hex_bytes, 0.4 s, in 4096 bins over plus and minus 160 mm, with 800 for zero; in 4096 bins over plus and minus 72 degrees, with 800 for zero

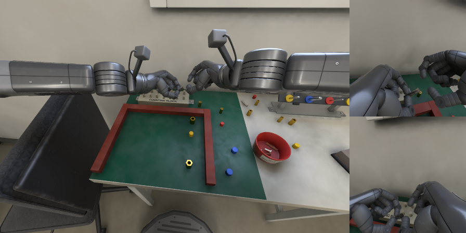R 36 271 360, -67 73 15, 16 -6 99, 11, tips 18 29 107, 18 66 108, 6 44 74, -10 40 66, -21 39 60. L 12 303 361, 76 64 -8, -11 0 -99, 0, tips 17 -37 105, 19 -54 107, 7 -45 62, -10 -42 56, -22 -41 51. Base. Camera 407, -2 76 65, 100 2 0

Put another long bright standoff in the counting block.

7E87FB7EA800800800E298008008008008008008008008008008008008008008008047FE819800800800FFA80680B80D7FD8127EE8008008007FD7F27F2800800800800800800
